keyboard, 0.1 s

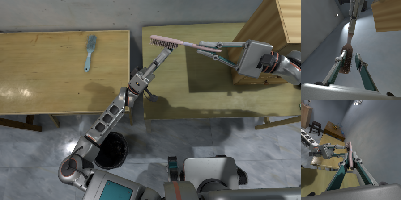R 171 500 315, -93 14 34, 15 -69 70, 10. L 58 557 334, 60 -67 44, 33 71 63, 33. Camera 1649, 0 96 27, 100 0 0

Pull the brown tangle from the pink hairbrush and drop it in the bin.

R> x10 L> x33
